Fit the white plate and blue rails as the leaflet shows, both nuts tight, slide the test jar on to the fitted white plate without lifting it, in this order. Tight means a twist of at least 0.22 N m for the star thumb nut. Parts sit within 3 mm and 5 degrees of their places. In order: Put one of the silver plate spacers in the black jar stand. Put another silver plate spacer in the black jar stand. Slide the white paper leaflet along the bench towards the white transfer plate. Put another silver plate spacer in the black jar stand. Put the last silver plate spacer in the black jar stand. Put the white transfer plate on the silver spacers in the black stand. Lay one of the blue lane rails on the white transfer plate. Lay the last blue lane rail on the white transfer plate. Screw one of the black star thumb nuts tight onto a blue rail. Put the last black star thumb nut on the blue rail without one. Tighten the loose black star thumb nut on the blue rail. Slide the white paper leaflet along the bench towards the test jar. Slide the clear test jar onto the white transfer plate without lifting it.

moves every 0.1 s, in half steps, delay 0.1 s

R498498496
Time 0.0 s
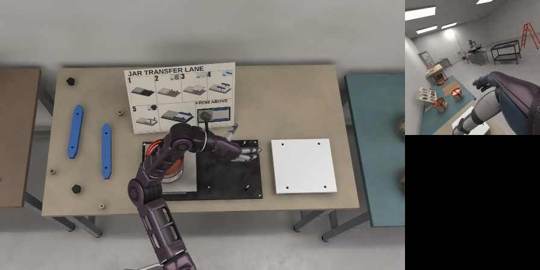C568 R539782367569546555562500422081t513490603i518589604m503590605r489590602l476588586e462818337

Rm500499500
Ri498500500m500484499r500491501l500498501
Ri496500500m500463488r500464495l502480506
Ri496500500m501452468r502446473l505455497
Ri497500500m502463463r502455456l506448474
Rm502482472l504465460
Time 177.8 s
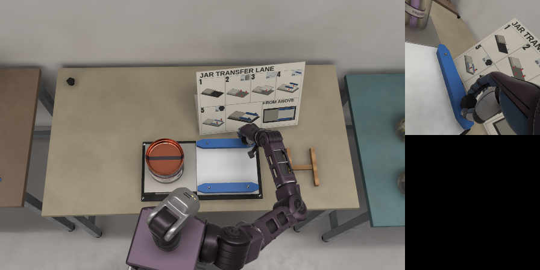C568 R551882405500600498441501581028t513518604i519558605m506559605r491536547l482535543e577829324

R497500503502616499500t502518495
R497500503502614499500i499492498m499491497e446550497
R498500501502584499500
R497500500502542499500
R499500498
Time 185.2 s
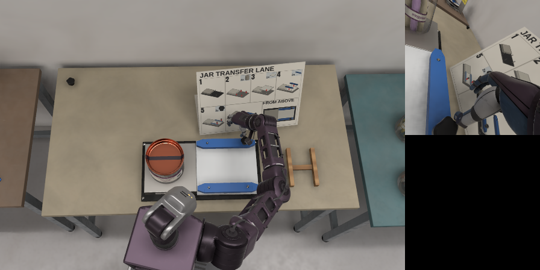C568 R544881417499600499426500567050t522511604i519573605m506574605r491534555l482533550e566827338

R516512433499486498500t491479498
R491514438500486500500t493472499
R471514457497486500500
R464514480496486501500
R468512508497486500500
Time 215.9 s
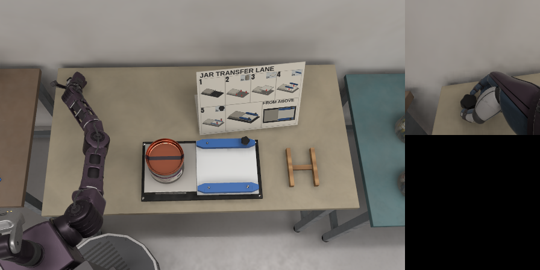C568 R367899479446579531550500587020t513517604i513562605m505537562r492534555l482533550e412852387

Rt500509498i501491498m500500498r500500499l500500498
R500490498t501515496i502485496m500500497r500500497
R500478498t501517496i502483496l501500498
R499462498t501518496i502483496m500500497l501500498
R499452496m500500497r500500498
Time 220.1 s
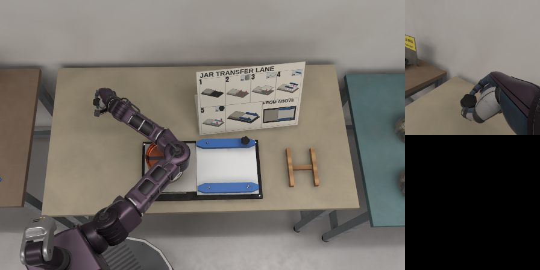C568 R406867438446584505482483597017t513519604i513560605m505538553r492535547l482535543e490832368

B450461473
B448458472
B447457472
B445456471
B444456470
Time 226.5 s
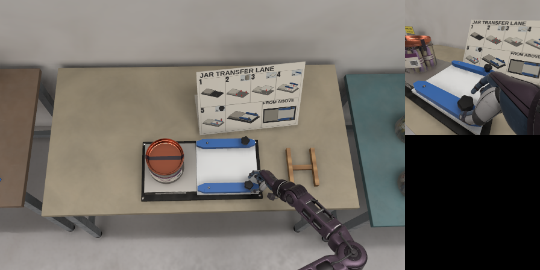C568 R555880360439579490484500599027t513512605i513567605m505537554r491536547l481535543e619825286

R523454503m500500505r500499503
R514466502r500500503l501499503
R506482501r500500502l500499502
Rl500500501
R498498500r500500501l500500501
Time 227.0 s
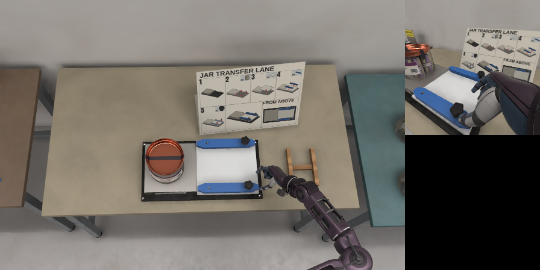C568 R562869361439579491484500599033t512508605i513571605m505536562r491535553l482533549e620822283

Rr500500501
hold
Rt500499500i500501501m500500501
Rt500496500i502506501m499501510
Rt500489500i504509501m499512529
Rt500484499i505515499m499531539
Rt500485498i505511499m501549532
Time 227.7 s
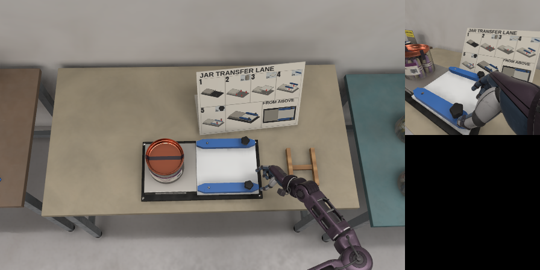C568 R562868361439579491484500599040t512504605i514576606m504537573r491534555l482533550e620822283

Ri504508499m501539516r500499501
Ri503504499m501524503
Rm500511500
Rt500499500i500501500
hold
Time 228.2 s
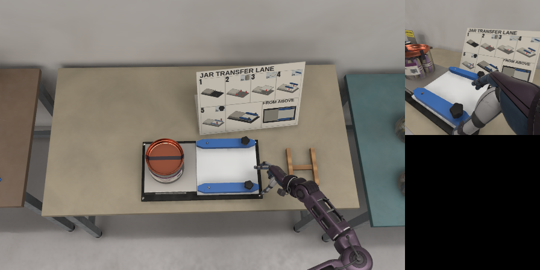C568 R562868361439579491484500599081t512490603i520587605m505587605r491533556l482533550e620822283

hold
hold
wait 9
R496498499508492499500t500510502i500493501m500494500
R494498499514482496500t500517502i500486501m500488500
R492500499519476493500t500516501i500486501
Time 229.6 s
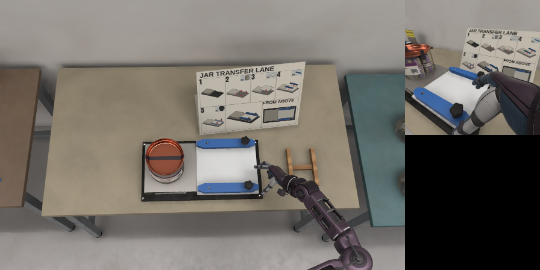C568 R562868361440579491483498598081t512490603i520588605m505588605r491533556l482533550e620822283

R490500499521472491500t500512500i500489500m500489500
R488500498523470489500t500503500i500496500m500495500
R486500498520468487500t500502500i500496500m500495500
R486500498520468487500t500503500i501500500m501500500
R486500498520470485500t501508500i500498500m500498500r500501499
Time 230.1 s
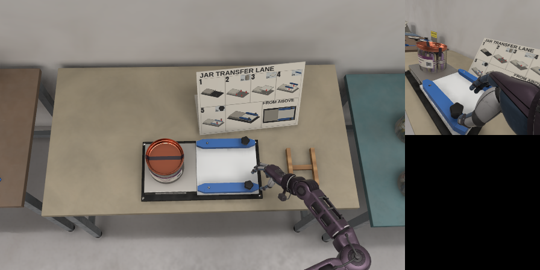C568 R560869361447585492462485591055t512507605i520572605m505575605r491533556l482533550e620823285

R486500498520470485500t500501500m500497500r500501500
R483500496518470483500t500505500i500496500m500495500r500500499
R484500498515470482500t500497500i500499500m500498500r500500501
R484500498515470480500t500497500
R486500498515468480500i500502500
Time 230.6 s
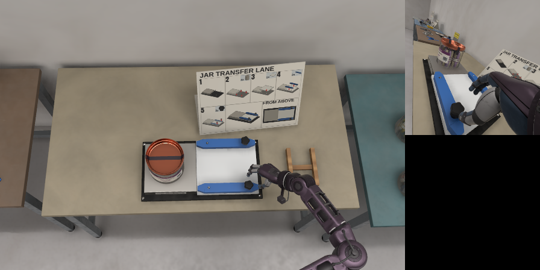C568 R557869361463593494435478573045t513512605i520569606m505570606r492534555l482533550e618826289

R485500496513468480500i500501500
R485500496511470478500
R486500498511470478500
R486498498509470478500
R486500498507470479500
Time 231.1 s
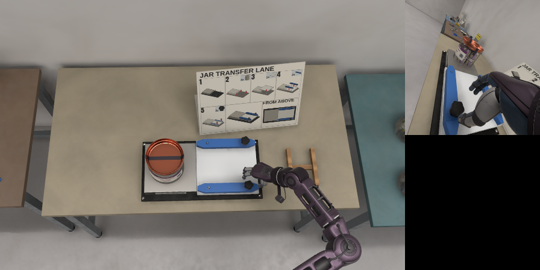C568 R555870360481598498415485550050t513508605i520570606m505571605r491534556l482533550e615829294

R488500498505474479500
R491500497503478481500
R493500497502482488500
R493500497503488491500e494494511
R496498499501494496500
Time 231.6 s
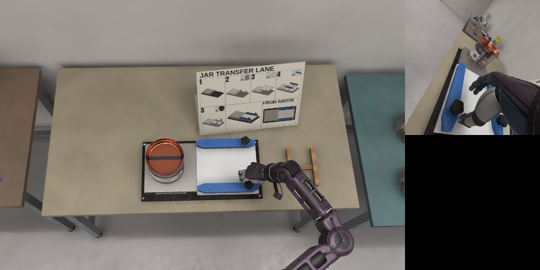C568 R553870360497600499405498530050t513508605i520570606m505571605r491534556l482533550e611831300

hold
hold
R498500498
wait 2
R498520498500500498500
R500538498
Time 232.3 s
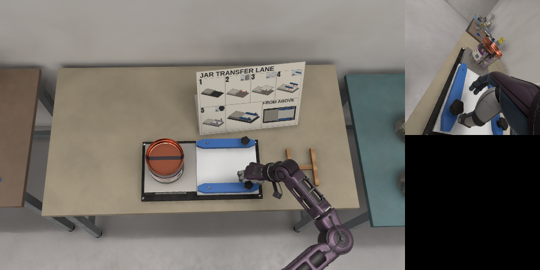C568 R553870360499600500404499527050t513508605i520570606m505571605r491534556l482533550e611830301

R499546496
R499542496
R498532498
R498524498
R498512498
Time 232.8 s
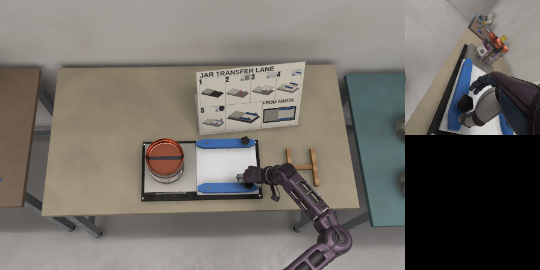C568 R553880360500600500404500527050t513508605i520570606m505571605r491534556l482533550e611833300

hold
hold
hold
Rt500505500i500495500m500495500
hold
Rm500495500
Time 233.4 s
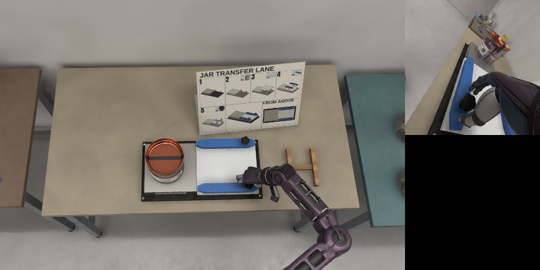C568 R553881360500600500404500527046t513510605i520568606m505569606r491534556l482533550e611833300

Rt500504500i500495500m500495500
Rt500504500i500494500m500494500
Rt500504500
Rt500504500i500494500m500494500
Rt500505500i500494500m500494500
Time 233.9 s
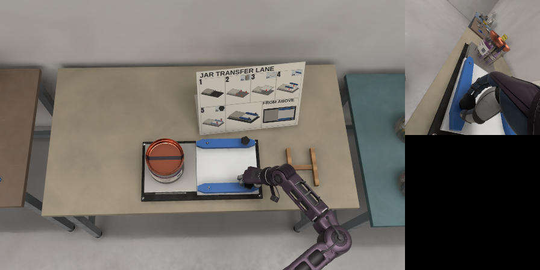C568 R553881360500600500404500527033t513516605i520560606m505561606r491534556l482533550e611833300

Rt500505500i500494500m500494500
Rt500504499i500498499m500498499r500500499
Rt501510498i499496499m500496498r500500498l500500499
Rt501516496i499493498m500494497l501500498
Rm500493497r500500497
Rt501517496i499490498m500491497l501501498
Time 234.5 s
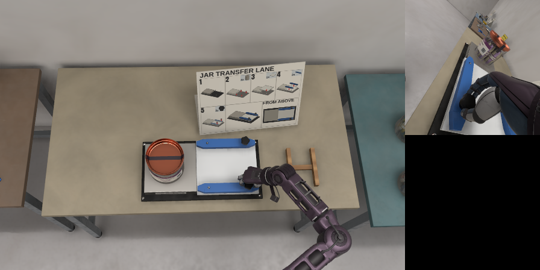C568 R553881360500600500404500527028t512518604i520558606m505558605r492534554l482533549e611833300

Rt502516496r500500498l501500498
Rr500500498
Rr500500498l500500498
hold
Rr500500498l500500498
hold
R499500496r500500498l500501498
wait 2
R500500498500538498500r500501499l500501499
R500500498500578498500
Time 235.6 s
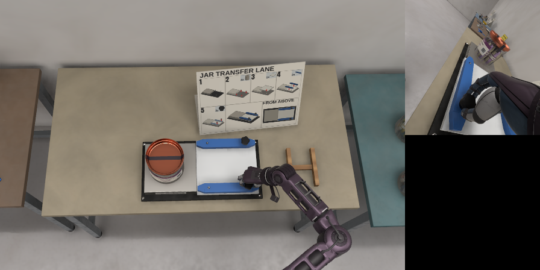C568 R553881360500600500404500527027t512518604i520558606m505558605r492534549l482534543e611833300

R499500496502598500500
R499500496500600500500
R499500496500602500500t503516496r500501499
R497500496500610500500
R498500498502600500500
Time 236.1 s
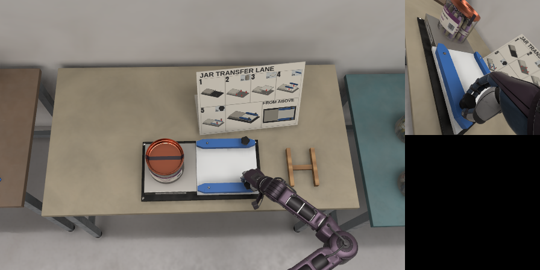C568 R553881360501600499449501586027t512519604i521558606m506558605r492535548l482535543e614830296

R498498498502562500500
R498498498502524500500t504515497i498490497r499501500
hold
hold
R498500500t503514497i499492498m499493498
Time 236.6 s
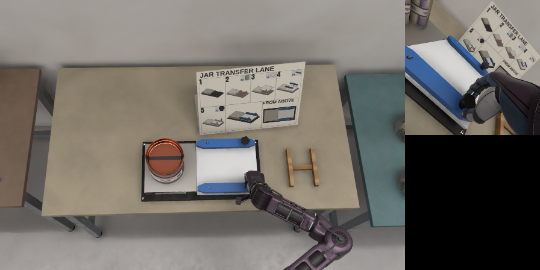C568 R553881360500600500493500600027t512518604i520558606m506558605r491536547l482535543e612834299

R496500503t501506499i499497499m500497499
R497502509t500499500i500501500m500501500
R494504515500498500500t500498500i500503500m501504500
R478504526500494500500t500497500i500506500m500506500
R461502538500490500500t501490500i500516500m500515500r500498502l500499503
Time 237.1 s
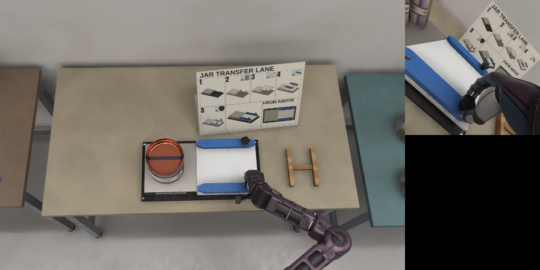C568 R553882361500600500492500600033t512513605i520558605m505558605r491536547l482535543e611834300

R465502548500488500500t502492500m500513500r500499503
R484502553502488500500t503497500m500510500r500498505l500499505
R511500545502488500500t501503500r500499503l501499504
R533498531502486500500t497506500r500500502l500500503
R545500505502486500500t493507500r500500502
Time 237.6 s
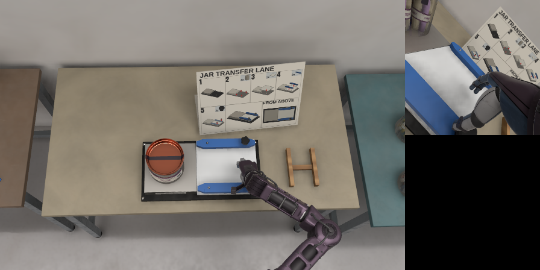C568 R547882371500600499483501598064t520497604i520574605m506573605r491534552l482533547e605837306

R546500481502486498500t487504500l500500501
R530504457500486498500t485496500l501499502
R506506445500484500500t486487500r500500502
R472504450500484500500t493483500
R451500469500486500500t499486499
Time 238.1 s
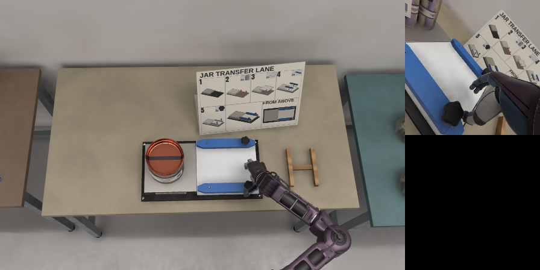C568 R555882368500600500472500596050t508512604i520574605m506573605r491534554l482533550e611834299

R445500500500488500500t502492499
R455500525500488500500t504497500e474510532
R480500539500486500500t505501501
R501498546500486500500t503506501
R526500539502486500500t498509501
